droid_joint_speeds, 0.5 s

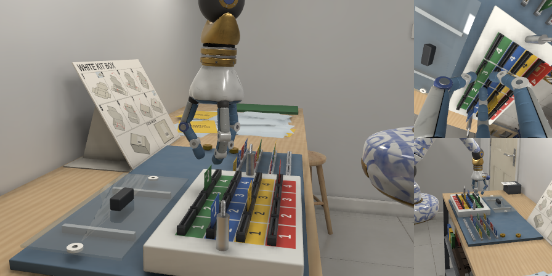R joints -11 32 12 105 -11 42 -150, 496 160 126, 4 -1 -100, -100 1 -4, 28, tips 0 -22 146, 18 11 146, -19 11 146. Torso joints 521. Base. Camera 360 818 298, 21 -95 -21, -97 -22 2

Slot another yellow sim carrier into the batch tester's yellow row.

[0.18, -0.23, -0.31, 0.32, 0.24, -0.11, 0.69, 0.80, 0.000, 0.000, 0.000, 0.000, 0.000, 0.000, 0.000, 0.000, 0.000, 0.000, 0.000, 0.000, 0.000]
